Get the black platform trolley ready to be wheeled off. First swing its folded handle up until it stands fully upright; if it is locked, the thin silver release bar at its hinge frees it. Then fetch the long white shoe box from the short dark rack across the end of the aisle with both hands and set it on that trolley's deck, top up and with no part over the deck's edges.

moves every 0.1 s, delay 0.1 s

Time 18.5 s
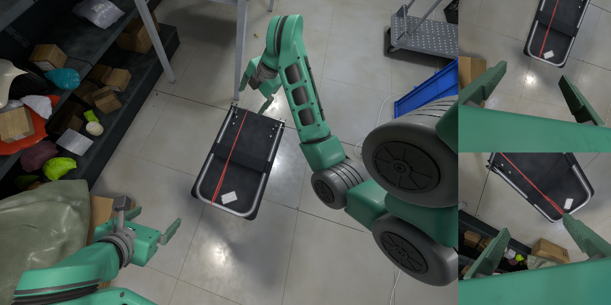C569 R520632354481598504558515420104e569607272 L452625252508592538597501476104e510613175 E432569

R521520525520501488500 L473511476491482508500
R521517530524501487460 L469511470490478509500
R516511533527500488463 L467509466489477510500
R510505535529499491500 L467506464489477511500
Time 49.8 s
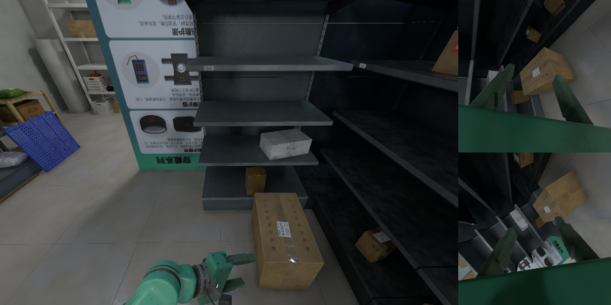C534 R579641246530549582463585463075e490629135 L515640307580550534464585462075e407619211 E544534

B539491542
B543489547
B548488552
B553488557
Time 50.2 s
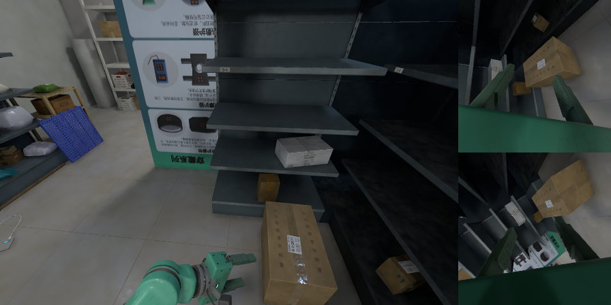C534 R579641246530549582463585463075e490629135 L515640307580550534464585462075e407619211 E544534

B558487561
B561487565
B564486569
B567486571
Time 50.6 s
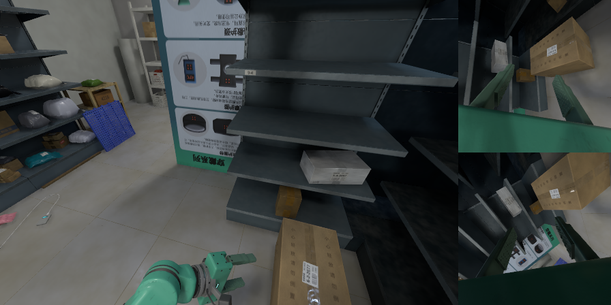C534 R579641246530549582463585463075e490629135 L515640307580550534464585462075e407619211 E544534

B569485573
B569485574
B569486574
B570486575
